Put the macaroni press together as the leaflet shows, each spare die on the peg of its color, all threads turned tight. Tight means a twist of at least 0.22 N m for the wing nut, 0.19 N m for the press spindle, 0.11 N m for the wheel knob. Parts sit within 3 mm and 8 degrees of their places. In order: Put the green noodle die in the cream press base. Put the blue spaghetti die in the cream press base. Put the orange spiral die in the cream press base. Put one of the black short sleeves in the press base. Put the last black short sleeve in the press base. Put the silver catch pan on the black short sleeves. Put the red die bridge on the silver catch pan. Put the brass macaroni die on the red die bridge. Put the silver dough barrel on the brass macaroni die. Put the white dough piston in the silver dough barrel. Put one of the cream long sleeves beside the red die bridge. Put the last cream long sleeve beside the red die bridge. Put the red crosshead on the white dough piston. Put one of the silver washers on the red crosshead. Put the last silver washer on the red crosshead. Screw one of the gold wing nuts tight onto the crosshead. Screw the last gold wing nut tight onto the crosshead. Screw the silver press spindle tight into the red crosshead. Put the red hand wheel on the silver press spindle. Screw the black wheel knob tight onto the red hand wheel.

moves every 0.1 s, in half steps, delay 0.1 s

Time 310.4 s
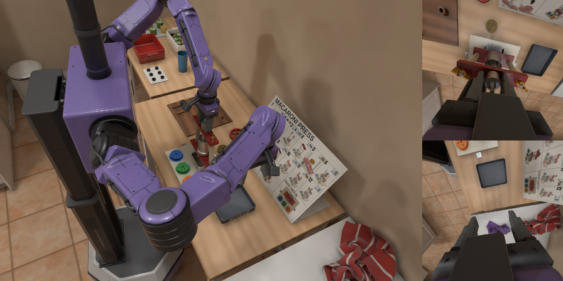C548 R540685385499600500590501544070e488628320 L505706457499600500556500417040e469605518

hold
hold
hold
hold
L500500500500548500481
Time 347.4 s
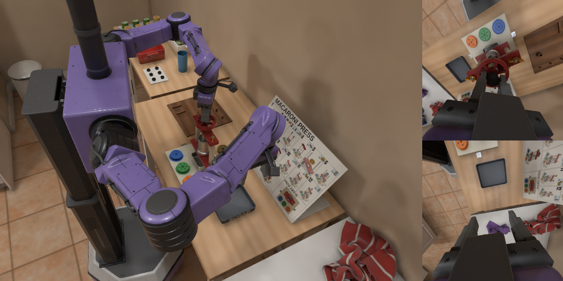C548 R541685385499600500590501544070e488627320 L505694457500600499528501596028e477647537

L498502501500660500500e505568488
L498502501500660500500
L498502501500660500500e504566482
L498502501498662501500
L498502501498662501500e499570480
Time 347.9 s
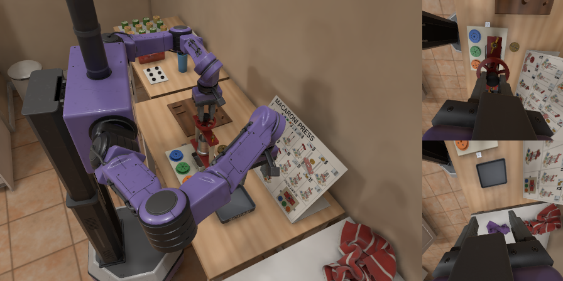C548 R540685385499600500590501544070e488628320 L505694457499600500595501532028e478659534

L498502501498654501500
L500502500500614500500
hold
L501502502500528500500
hold
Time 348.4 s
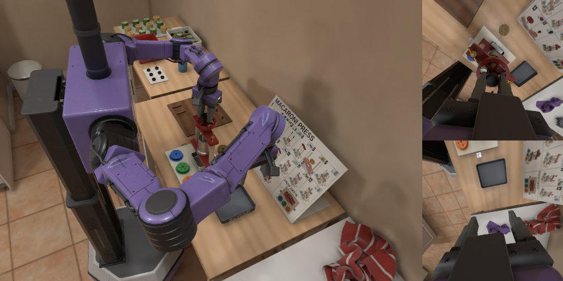C548 R540685385499600500590501544070e488627320 L505694457499600500583501445028e478669531

hold
hold
L501502502500452500510
L501502502500402500500e499468516
L501500502500360500500
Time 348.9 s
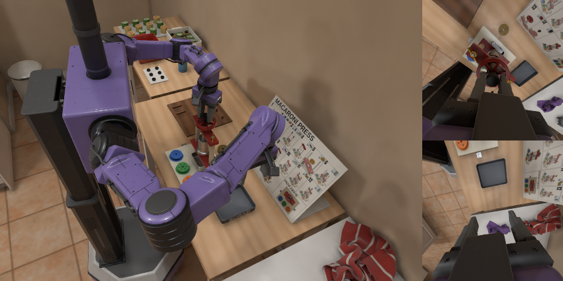C548 R540685385499600500590501544070e488628320 L505695457499600500587501450038e478669531

L500498500500342500500e498440523
L499498498500338500500
L499498498500338500500e498434517
L500498500500338500500
L501500502500338500500e495438512
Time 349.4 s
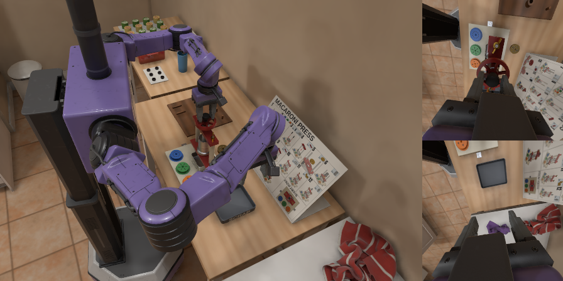C548 R540685385499600500590501544070e488628320 L505695457500600499587501549038e478658535

L500500500500336500500
L500500500500336500500e494440505
L500498500500336500500
L498498501500338500500e491436500
L500498500500338500500
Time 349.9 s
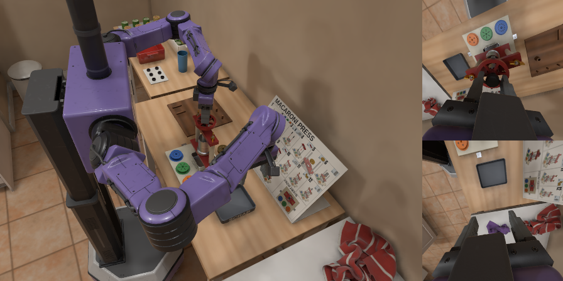C548 R540685385499600500590501544070e488628320 L505695457500600499508501600038e477645537

L498500501500338500500e490436494
L500500500500336500500
L500500500498336501500e486436491
L500498500500336500500
L500498500498336501500e485436483
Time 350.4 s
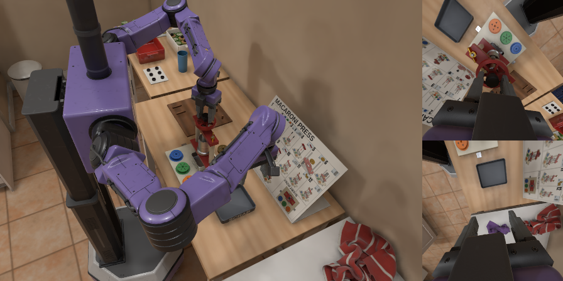C548 R540685385499600500590501544070e488628320 L505695457501600500411501545038e475632535

L500498500501338502500
L500500500501338502500e484438477
L500500500501338502500
L500500500500336500500e478434471
L500498500500336500500
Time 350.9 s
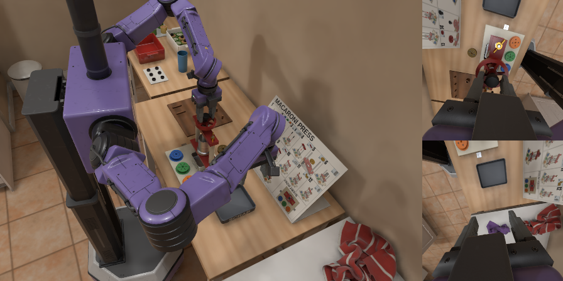C548 R540685385499600500590501544070e488628320 L505695457500600501418500442038e471619531

L500498500500336500500e475434464
L498498501500338500500
L500500500500338500500e472436454
L501500502500338500500
L500500500500336500500e466440443
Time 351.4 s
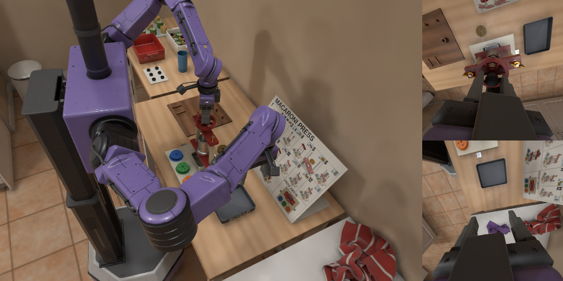C548 R540685385499600500590501544070e488628320 L505695457500600500513500401038e466606523

L501498502500336500500
L500498500500336500500e463444433
L501498502500338500500
L500500500500338500500
L500500500500338500500e458458418
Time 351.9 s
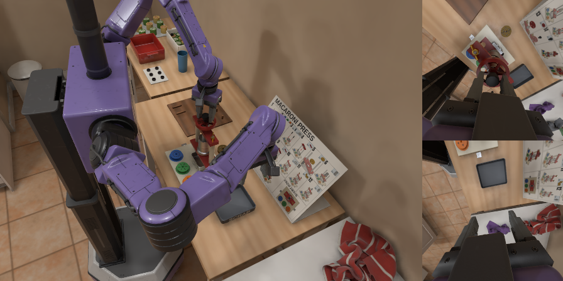C548 R540684385499600500590501544070e488628320 L505694457499600500594501465038e460594511

L500500500500346500500e453462405
L501500502500386500500
L501500502500432500500
hold
hold
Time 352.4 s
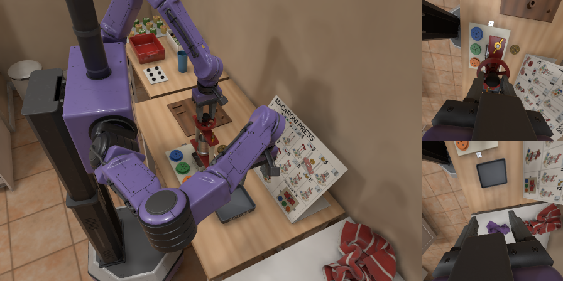C548 R540685385499600500590501544070e488628320 L505695457499600499590501543038e452587496

hold
hold
L499498498500548500485
L499500498500596500500
L500500500500638500500
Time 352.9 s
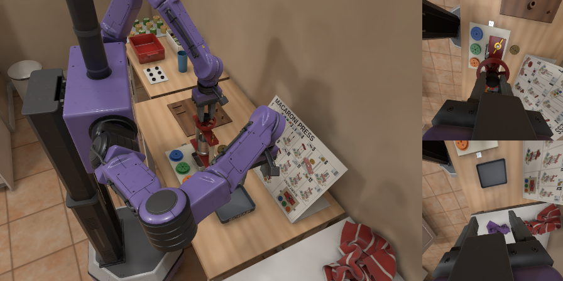C548 R540685385499600500590501544070e488628320 L505695457499600499590501544030e452587496

L500500500500656500500e539534581
L500500500499662498500
L499500498498662501500e543550588
L499500498498662501500
L499500498498660501500e540560578
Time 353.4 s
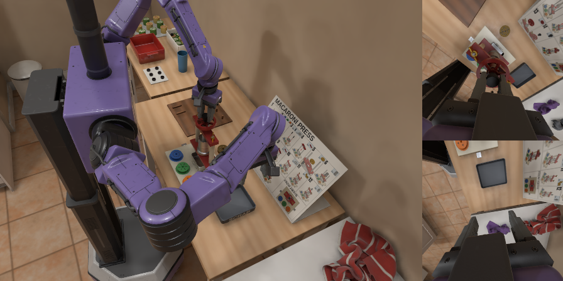C548 R540685385499600500590501544070e488628320 L505695457499600500587501450028e459593509

L500500500498660501500
L500500500498660501500e537568568
L500500500498662501500
L500500500498662501500e532570558
L500500500497662499500
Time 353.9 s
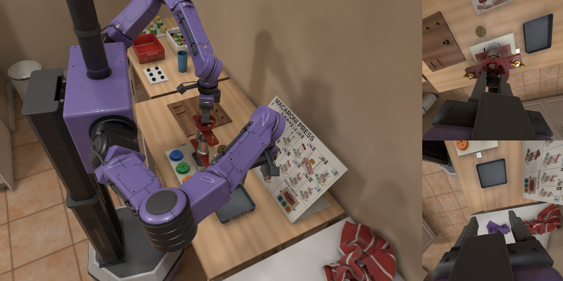C548 R540685385499600500590501544070e488628320 L505695457499600501487501401028e466605522

L500500500497662499500e526572547
L500500500498662501500
L500500500498662501500e522574538
L500500500498662501500
L500500500498660501500e519574528
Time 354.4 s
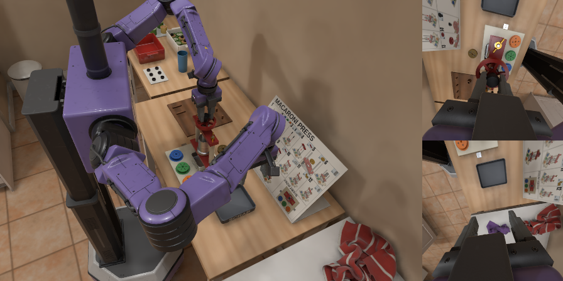C548 R540685385499600500590501544070e488628320 L505695457500600501411501455028e471617531

L500500500500660500500
L500500500500660500500e517574520
L500500500500662500500
L500500500500662500500e514572513
L500500500498662501500
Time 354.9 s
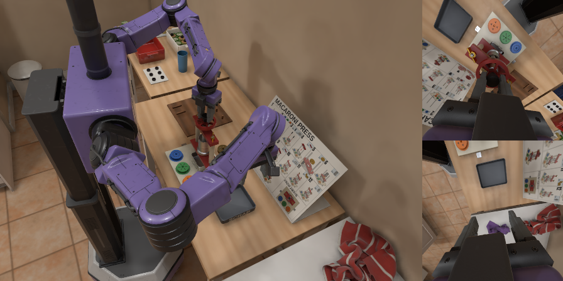C548 R540685385499600500590501544070e488628320 L505695457501600500424500565028e474631535

L500500500498662501500e511570508
L500500500500662500500
L500500500499662498500e508568503
L500500500499662498500
L500500500497662499500e506572495
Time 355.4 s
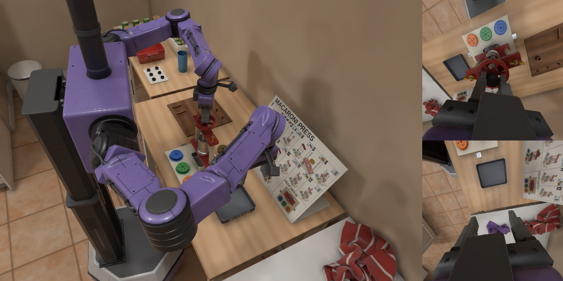C548 R540684385499600500590501544070e488627320 L505695457500600500510500599028e476644537

L500500500500662500500
L500500500498662501500e504570491
L500500500498662501500
L500500500497662499500e502570483
L500500500498662501500
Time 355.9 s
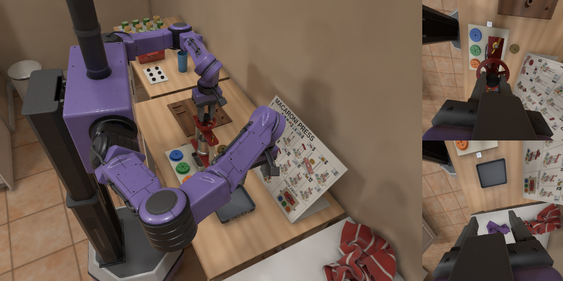C548 R540684385499600500590500544070e488628320 L505695457499600500596501528028e478656535

L500500500498654501500
L500500500500614500500e501546484
hold
L500500500500528500500
hold
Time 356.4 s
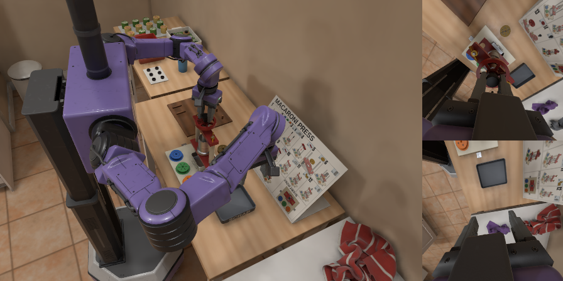C548 R540685385499600500590501544070e488628320 L505695457499600500588501452028e478667532

hold
hold
L500500500500454500510
L500500500500408500500
L500500500500368500500e498450519
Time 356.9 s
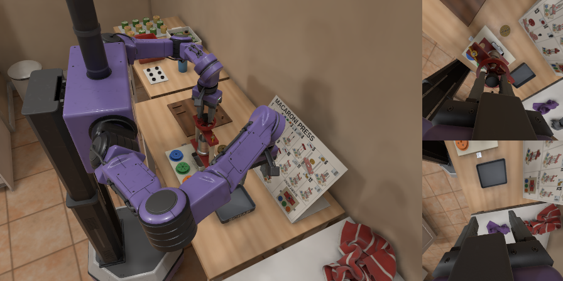C548 R540685385499600500590501544070e488628320 L505695457499600500590501456038e478667532

L500500500500352500500
L498500501500346500500
L500498500500346500500e497438513
L500498500500344500500
L500498500500346500500e493442513
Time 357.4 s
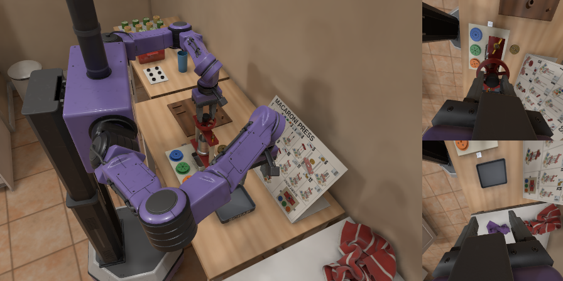C548 R540685385499600500590501544070e488628320 L505695457499600500587501550038e478655535

L500500500500344500500
L500500500500346500500e492442506
L500500500500344500500
L500498500500346500500e491440500
L500498500500344500500
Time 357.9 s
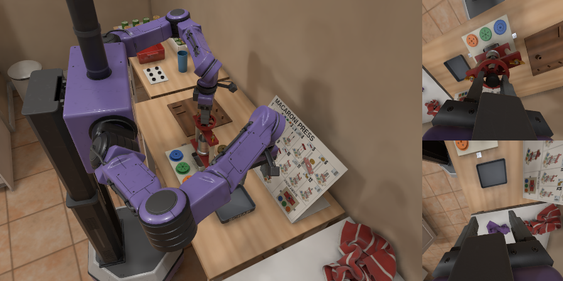C548 R540685385499600500590501544070e488628320 L505695457500600499502501600038e476644537

L498498501500346500500e490440494
L498500501500346500500
L498500501500346500500e488440490
L500500500500344500500
L500500500500344500500e486438482
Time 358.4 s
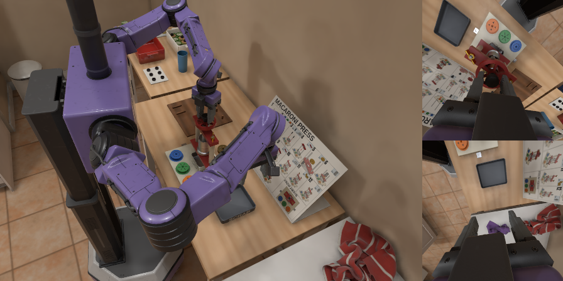C548 R540685385499600500590501544070e488628320 L505695457501600500416501554038e474631535

L500498500500344500500
L500498500498346501500e484440477
L501498502500346500500
L500500500498352501500e482442473
L500500500501390502500
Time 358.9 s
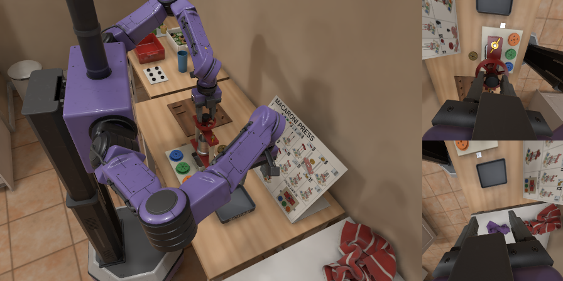C548 R540685385499600500590501544070e488628320 L505695457500600500411501455038e471619531

hold
L500500500500474500500
hold
hold
L499500503500500500500
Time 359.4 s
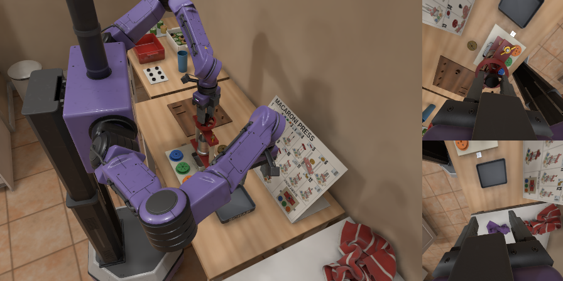C548 R540685385499600500590501544070e488628320 L505695457500600500434500425038e470613528

hold
hold
L500500500500546500485
L500500500500592500500e513542520
L500500500500632500500
L500500500500650500500e520568530
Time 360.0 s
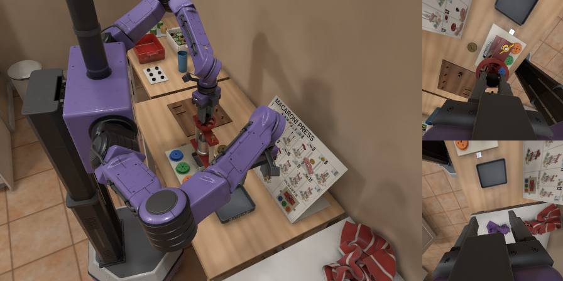C548 R540685385499600500590501544070e488628320 L505695458500600500428500431029e470615529

L500500500500654500494
L500500500500656500500e518572527
L500500500497656499500
L500500500497656499500e513570520
L500500500498656501500
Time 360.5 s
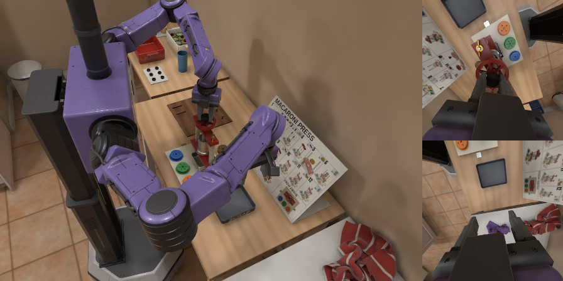C548 R540685385499600500590501544070e488628320 L505695458500600501402500521028e474628534

L500500500500656500500e514568509
L500500500499656498500
L500500500499656498500e511568503
L500500500497656499500
L499500498499656498500e507564501
